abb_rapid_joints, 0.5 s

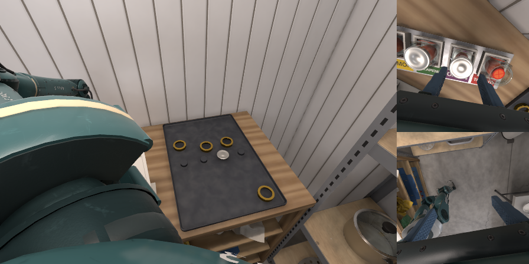R joints 77 140 -43 135 -54 108 -155, 113 -427 437, 0 0 -100, -34 -94 0, 110. L joints 86 106 -122 59 -69 61 34, 128 752 119, -1 0 -100, 100 -6 -1, 61. Torso joints 500. Base. Head 50 42. Camera 83 64 635, 48 57 -67, 77 -64 0
T_ROB_R: MoveAbsJ [76.6,140.1,-42.7,135.4,-53.8,107.8,-154.8], vmax, fine, tool0;
T_ROB_R: g_MoveTo 110.0;
T_ROB_L: MoveAbsJ [86.2,105.6,-122.2,59.4,-69.2,60.7,34.3], vmax, fine, tool0;
T_ROB_L: g_MoveTo 61.0;
Set_torso [500.2];
Set_base [0.0,0.0,0.0];
Set_head [50.0,41.9];

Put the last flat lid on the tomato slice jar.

T_ROB_R: MoveAbsJ [76.5,140.1,-42.5,135.3,-53.7,107.9,-154.8], vmax, fine, tool0;
T_ROB_L: MoveAbsJ [81.3,105.6,-109.4,79.0,-81.8,63.7,57.5], vmax, fine, tool0;
T_ROB_L: g_MoveTo 68.0;
Set_torso [499.3];
Set_base [0.1,-0.1,0.0];
Set_head [49.9,41.9];
